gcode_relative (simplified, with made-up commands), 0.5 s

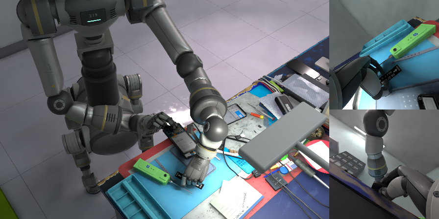R 550 189 6, 84 54 1, -1 0 100, 0, tips 11 34 104, 20 44 105, 5 46 105, -9 36 47, -18 35 43. L 769 160 2, -7 -6 -100, -65 76 0, 9, tips 15 -24 91, 15 -53 92, 5 -38 52, -9 -35 47, -18 -35 43. Camera 1293 -98 952, -65 22 -73, 31 95 1

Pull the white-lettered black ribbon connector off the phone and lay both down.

T1 G91 G1 X0.0 Y0.1 Z0.0 A0.0 B0.0 C0.0 S0.3
T1 M100 (thumb) -3.4 -19.4 17.3
T1 M100 (index) 3.5 12.9 8.6
T1 M100 (middle) 1.3 11.1 8.6
T2 G91 G1 X-0.3 Y-0.1 Z-0.4 A0.0 B0.0 C0.0 S0.0
T2 M100 (thumb) -1.0 6.0 3.0
T2 M100 (index) -1.6 -5.1 2.7
